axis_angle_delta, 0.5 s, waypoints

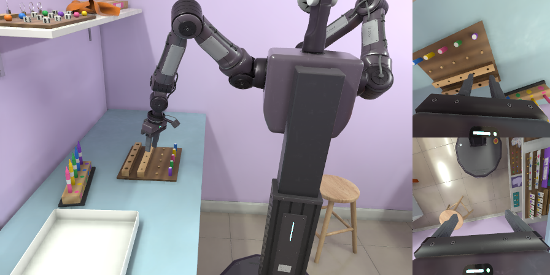R 375 -4 242, 0 0 -100, 0 100 0, 110. L 49 573 139, 6 18 -98, -95 31 0, 36. Base. Camera -1087 207 730, 90 11 -42, 14 -99 5

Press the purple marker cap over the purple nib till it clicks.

right position: 0.0 0.0 0.0
left position: 0.2 -8.0 -6.0; rotation: 0.07 -0.04 -1.00 7.0
base: 0.0 0.0 0.0
